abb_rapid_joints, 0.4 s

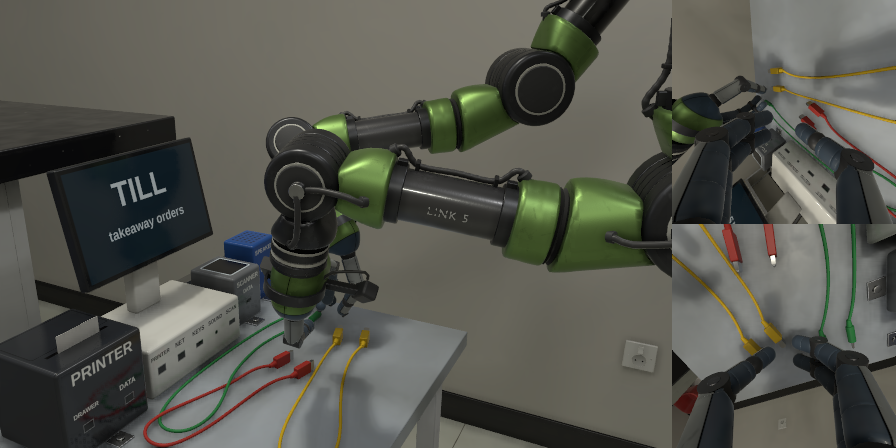R joints -30 30 53 27 -111 51, 489 67 57, 0 -6 -100, 96 -28 1, 18, tips 0 -18 145, 12 17 146, -12 17 146. L joints 15 -9 109 7 -89 -95, 449 202 114, 26 -69 -68, 0 70 -71, 25, tips 0 21 145, 12 -21 147, -12 -21 147. Torso joints 813. Base. Camera 98 821 461, 43 -84 -31, -89 -46 0
T_ROB_R: MoveAbsJ [-30.4,29.5,52.5,27.4,-110.7,50.8], vmax, fine, tool0;
T_ROB_R: g_MoveTo 17.8;
T_ROB_R: Set_thumb [0.0,-18.0,145.2];
T_ROB_R: Set_index [11.5,16.9,146.3];
T_ROB_R: Set_middle [-11.5,16.9,146.3];
T_ROB_L: MoveAbsJ [15.1,-9.5,108.8,7.0,-89.1,-94.6], vmax, fine, tool0;
T_ROB_L: g_MoveTo 24.7;
T_ROB_L: Set_thumb [0.0,21.2,145.5];
T_ROB_L: Set_index [11.5,-20.6,146.9];
T_ROB_L: Set_middle [-11.5,-20.6,146.9];
Set_torso [812.6];
Set_base [0.0,0.0,0.0];

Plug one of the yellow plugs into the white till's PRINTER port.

T_ROB_R: MoveAbsJ [-29.7,27.1,55.2,27.1,-111.3,50.2], vmax, fine, tool0;
T_ROB_R: g_MoveTo 17.7;
T_ROB_R: Set_index [11.5,16.0,145.9];
T_ROB_R: Set_middle [-11.5,16.0,145.9];
T_ROB_L: MoveAbsJ [15.1,-9.4,108.7,7.0,-89.1,-94.6], vmax, fine, tool0;
T_ROB_L: g_MoveTo 24.9;
T_ROB_L: Set_thumb [0.0,21.4,145.5];
T_ROB_L: Set_index [11.5,-20.9,146.1];
T_ROB_L: Set_middle [-11.5,-20.9,146.1];
Set_base [0.2,0.0,0.0];
